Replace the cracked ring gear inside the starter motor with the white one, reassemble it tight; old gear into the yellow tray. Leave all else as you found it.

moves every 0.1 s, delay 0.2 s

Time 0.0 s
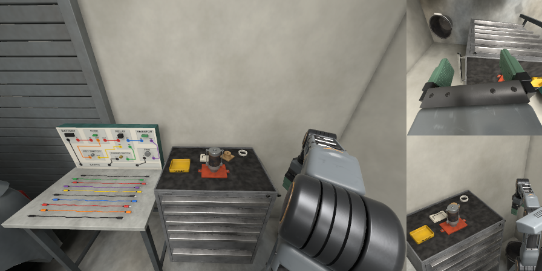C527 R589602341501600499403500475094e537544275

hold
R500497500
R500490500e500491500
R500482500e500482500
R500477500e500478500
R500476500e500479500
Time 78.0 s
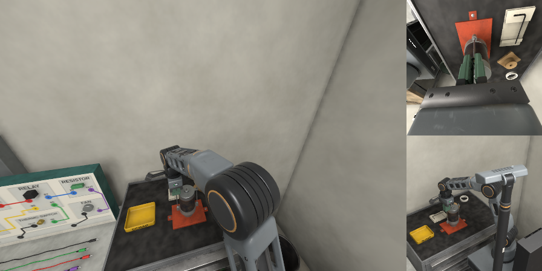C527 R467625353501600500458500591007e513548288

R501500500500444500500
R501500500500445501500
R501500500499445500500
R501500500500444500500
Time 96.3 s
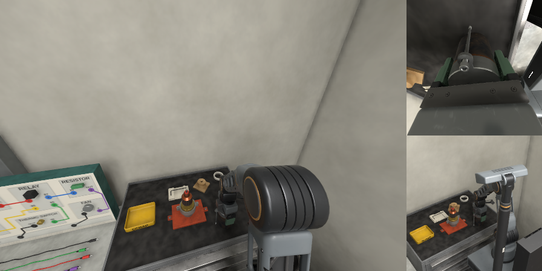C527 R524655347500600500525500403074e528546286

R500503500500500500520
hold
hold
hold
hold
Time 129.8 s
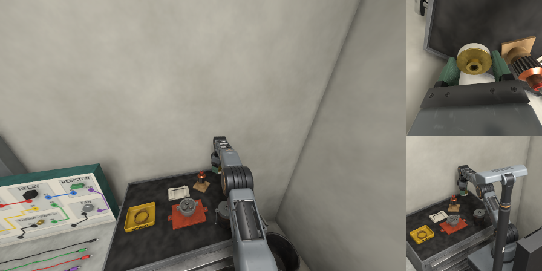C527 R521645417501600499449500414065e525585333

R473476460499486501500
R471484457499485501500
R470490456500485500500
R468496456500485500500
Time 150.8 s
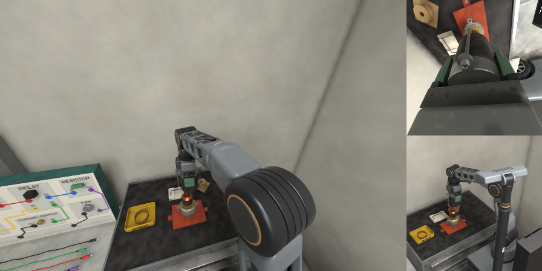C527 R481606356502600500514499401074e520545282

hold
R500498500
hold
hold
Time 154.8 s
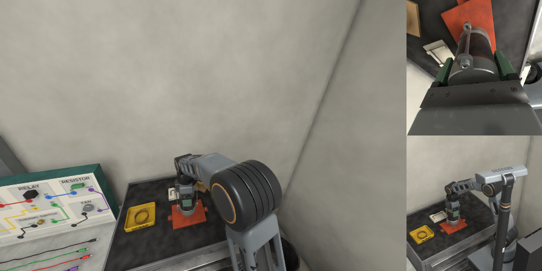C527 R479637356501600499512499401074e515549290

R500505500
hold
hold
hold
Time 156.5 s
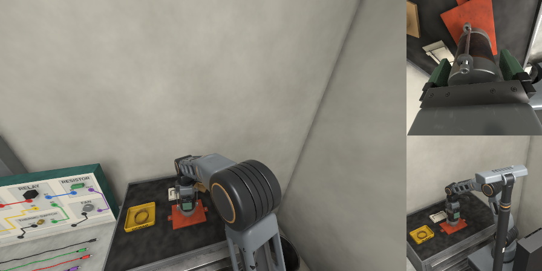C527 R479638356500600500512500401094e514549291

R500480499
R500473499
R500469500
R501469500499499500460
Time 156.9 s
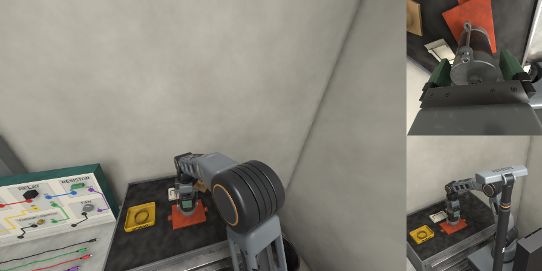C527 R479633356500600500512500401094e515548289

R506476501499497500460
R512483502500495500460
R521492503500494500460
R527499504500493500460
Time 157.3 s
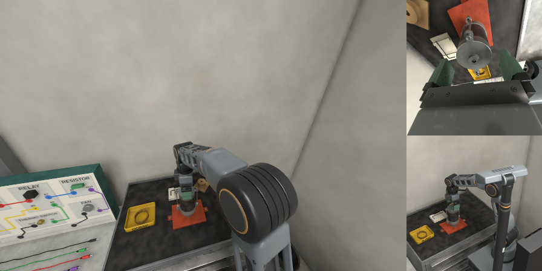C527 R480621356500600499514499401089e518546285

R523507504500493500460
R513512503500495499460
R505512501500498499461
R501509500500499500460
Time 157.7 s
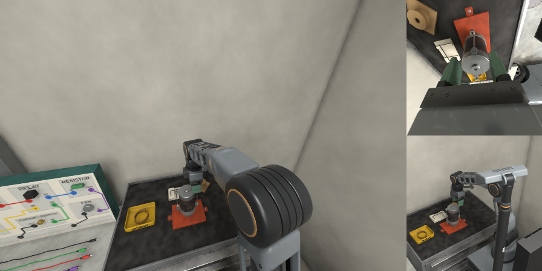C527 R489620358500600500523500403054e521546284

R501505500500500500460
R500502500500500500466
hold
hold
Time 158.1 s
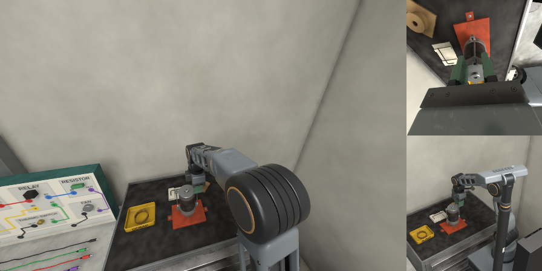C527 R490624358501600499525499403025e521546285

hold
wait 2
R500499500
R500498500
R500498500502500501500
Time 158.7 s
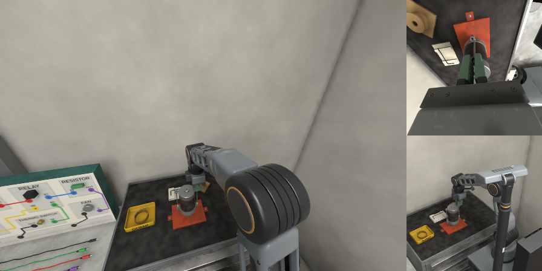C527 R490624358501600499526499403007e521546285

R500499500504500501500
R500500500504500501500
R500500500504500501500
R500502500
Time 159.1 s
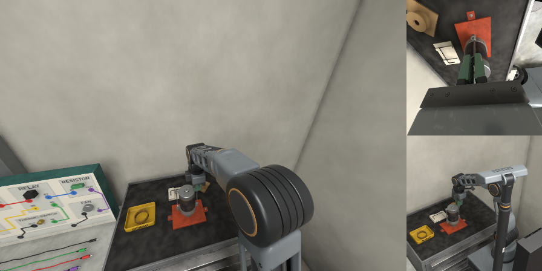C527 R490624358500600502526502403007e521545283

R500503500
hold
R500501500500500500510
R501500500500500500508
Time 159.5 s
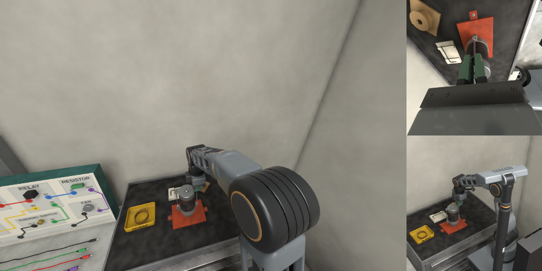C527 R490624358499600506526506404007e522545282

hold
hold
hold
hold
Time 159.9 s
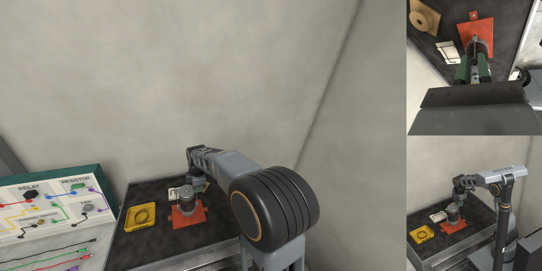C527 R490625358499600506526506404017e522545282

hold
hold
R500495500
R498490500
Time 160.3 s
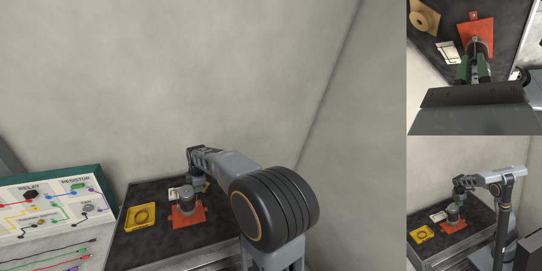C527 R490625358499600506526506404015e522545282

R493488499499500500500
R485488498
R473491496498500499500
R463494495497500499500
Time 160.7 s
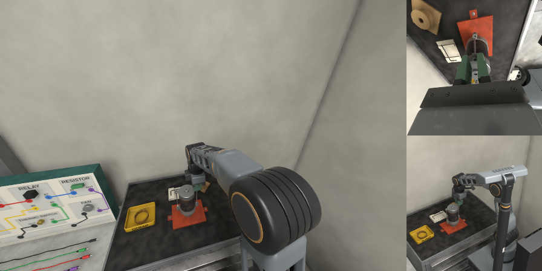C527 R489621358499600505525505403015e521545282

R459500495497500499500
R462504496497500500500
R473508496498500500500
R484511498499500500500
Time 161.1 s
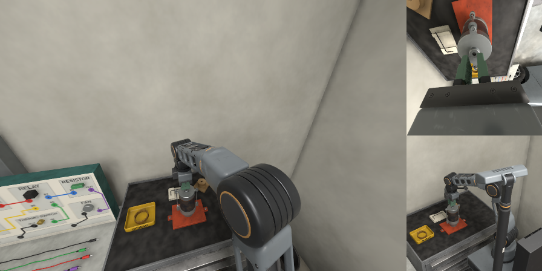C527 R475619356501600502525502403015e517547285

R493511499
R498509500500500500485
R500505500
hold
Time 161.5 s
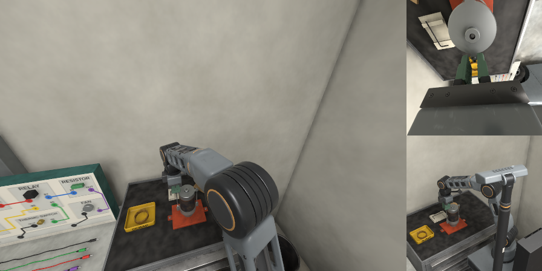C527 R467623355501600500525500403015e512548288

hold
hold
hold
hold
hold
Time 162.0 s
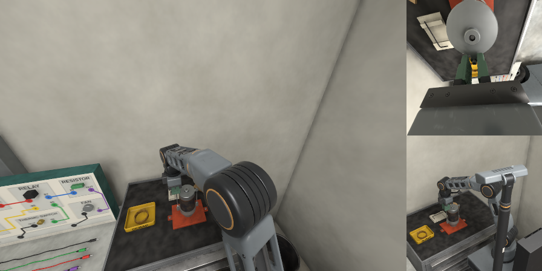C527 R467624355501600500525500403015e512549289

hold
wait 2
R500498500
R501498499
hold
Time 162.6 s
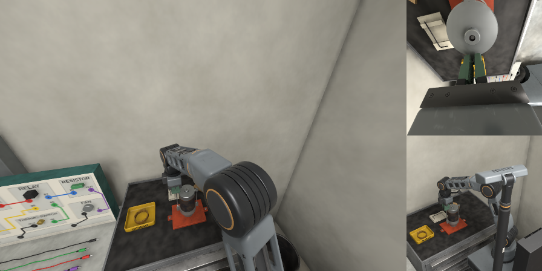C527 R467624355501600500525500403007e512549289

R501500498
R500500498
R500500498
R501500498
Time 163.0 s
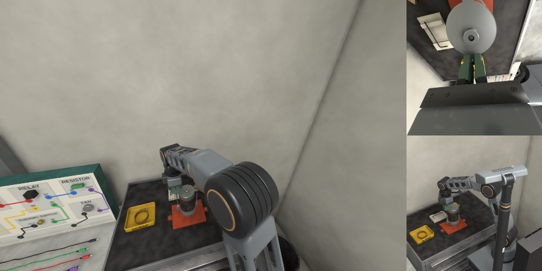C527 R467624354501600500525500403007e512548288

R501500498
hold
hold
R500501500
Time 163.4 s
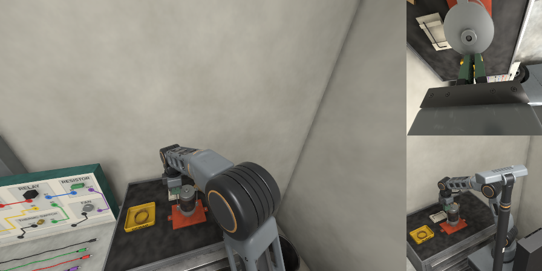C527 R467624354501600500525500403007e513548287

R500502500
R500503500500504500500
R500502500500523500500
R500500500500544500500
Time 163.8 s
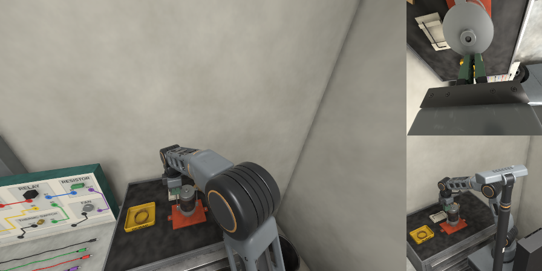C527 R467624354501600500525500403007e513548288

R500500500500553500500
R500500501500555500500
R500500501500557500500
R500500501500556499500
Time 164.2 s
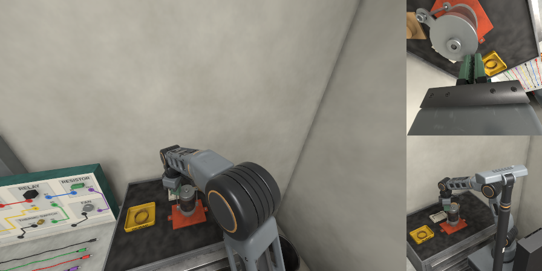C527 R467624353501600500463500407007e513548287

R500500501500556499500
R500500501500556500500
R500500502501556500500
R501500502500557500500
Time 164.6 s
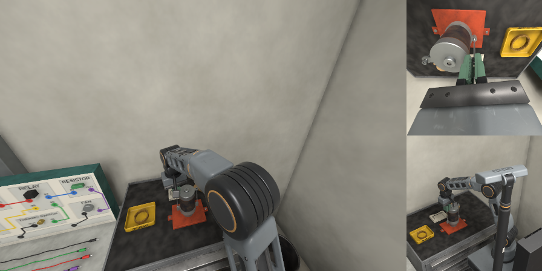C527 R467624353501600499407501464007e513548288

R501500502500556500500
R501500502500555499500
R502500502501555499500
R502500502501556499500
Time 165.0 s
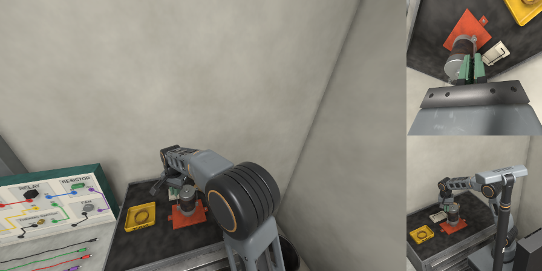C527 R467624353500600499411501546007e513548288

R502500502500556499500
R502500501500556499500
R502500501500556499500
R502500501500556499500
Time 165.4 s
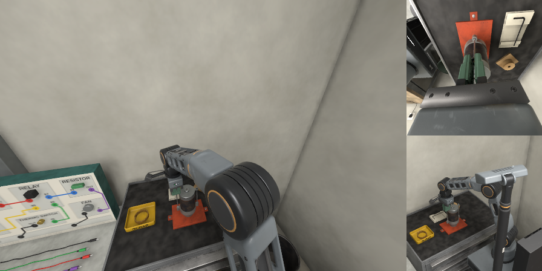C527 R467624354501600499473501596007e513548288

R502500501500557499500
R502500500500552499500
R502499500500533499500
R502498500
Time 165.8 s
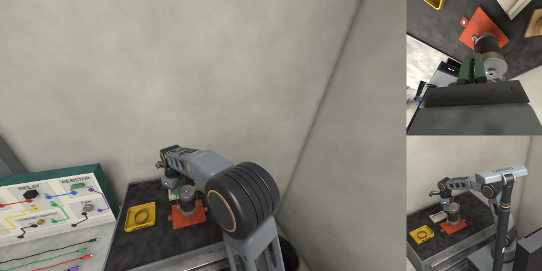C527 R467624354501600500553500585007e513548288

R502497500
hold
hold
R502499500
R502500500500500500510
R502500500500500500506
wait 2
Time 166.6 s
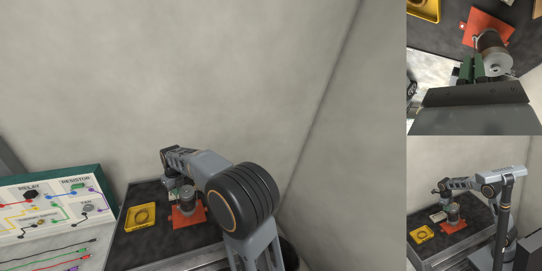C527 R467625354500600500569500573007e513548288

hold
hold
R500500500500496500500
R500500500500476500500
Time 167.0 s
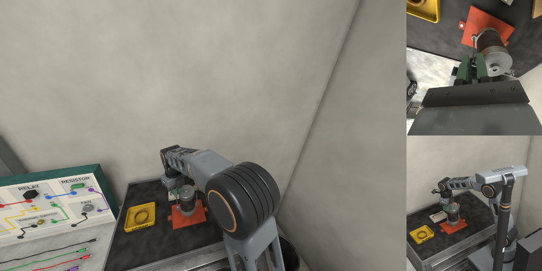C527 R467625354501600500569500573013e513548288

R500500500500455500500
R500500500500446500500
R500500500500445501500
R500500500500444501500
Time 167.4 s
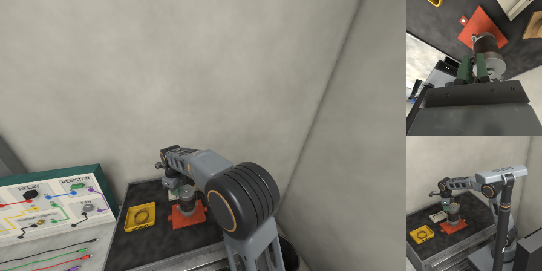C527 R467625354501600500531500595013e513548288

R500500500500443500500
R500500500500444500500
R500500500500444500500
R500500500500444501500
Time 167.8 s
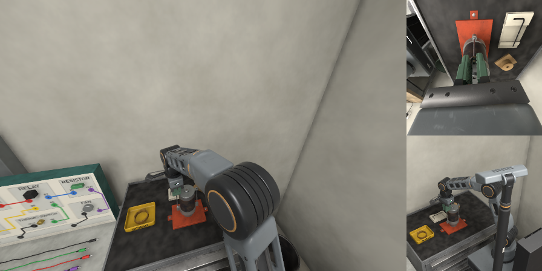C527 R467625354501600500451501587013e513548288

R500500500500443501500
R500500500500444500500
R500500500500445500500
R500500500500444500500
